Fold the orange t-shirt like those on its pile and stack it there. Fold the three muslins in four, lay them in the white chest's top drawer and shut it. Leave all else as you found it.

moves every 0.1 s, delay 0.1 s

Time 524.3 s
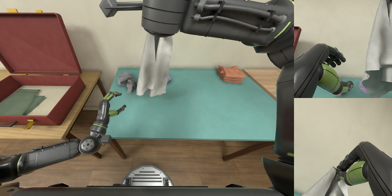C548 R507515359509562578507421561000t513535625i520548625m505550627r488547621l472549609e578517305 L467594333558528576538574444051t515486625i521420625m504420625r487420622l473418609e379593256 E500548

R499498497501509500500 L511497493500492491500
R499498496501509500500 L512497493500491491500
R499498497500509500500 L514497493499490489500
R499498497500510500500e481488497 L515497493499490488500
R499499497500510500500e481483493 L515497492498490488500
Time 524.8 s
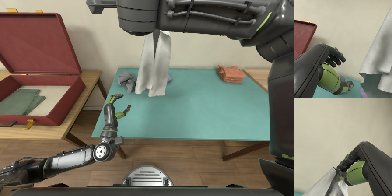C548 R507514358522561576517421559000t513535625i520548625m505550627r488547621l472549609e568513305 L473593330549519585560564451051t515486625i521420625m504420625r487420622l473418609e392609257 E500548

R498499496500510500500e480483492 L515497492498490487500
R498499497500510500500e480484491 L516497492499489487500
R498498497500510500500e479481487 L516497493499489488500
R499498497500511500500e478479484 L515498493498489488500
R499498497500510500500e477481484 L515497493498489489500
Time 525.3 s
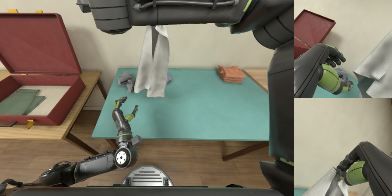C548 R506514357535561571527421555000t513535625i520548625m505550627r488547621l472549609e557504300 L480592327536512592580547462051t515486625i521420625m504420625r487420622l473418609e415624257 E500548

R498499497500510500500e478485485 L515497493498489489500
R498499498500510500500e477488486 L514498493498489489500
R498499498500510500500e477490487 L514498494498489489500e542505501
R498499498500510500500e477492487 L514498494498489488500e539501506
R498499498500510500500e477494488 L515497494499490488500e537499506
